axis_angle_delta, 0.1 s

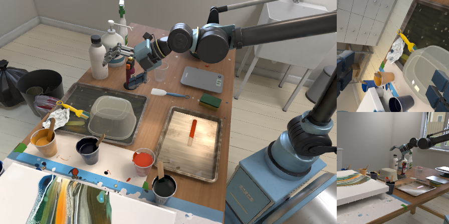R 720 642 238, 39 69 -60, -24 -56 -80, 120. Camera 100 867 720, 56 -43 -71, -51 -85 11

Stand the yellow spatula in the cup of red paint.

position: 3.2 4.7 -1.3; rotation: -0.55 -0.74 0.39 20.6
